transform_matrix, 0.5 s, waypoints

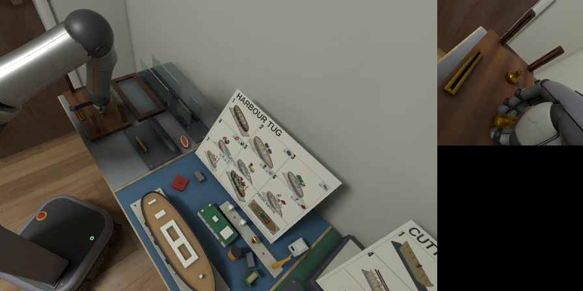R 416 -120 839, -1 2 -100, 73 69 1, 18, tips 12 20 104, 20 50 105, 5 52 105, -9 36 47. Base. Camera -81 -680 1565, 60 9 -80, 34 -93 15
matrix: -0.688 0.726 -0.008 0.416 0.726 0.688 0.019 -0.120 0.019 0.007 -1.000 0.839; gripper: 0.018; thumb: 0.012 0.020 0.104; index: 0.020 0.050 0.105; middle: 0.005 0.052 0.105; ring: -0.009 0.036 0.047
base: 0.000 0.000 0.000

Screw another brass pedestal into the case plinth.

matrix: -0.473 0.881 -0.003 0.416 0.881 0.473 -0.002 -0.124 0.000 -0.003 -1.000 0.840; gripper: 0.004; thumb: 0.016 0.040 0.099; index: 0.019 0.043 0.103; middle: 0.005 0.046 0.103
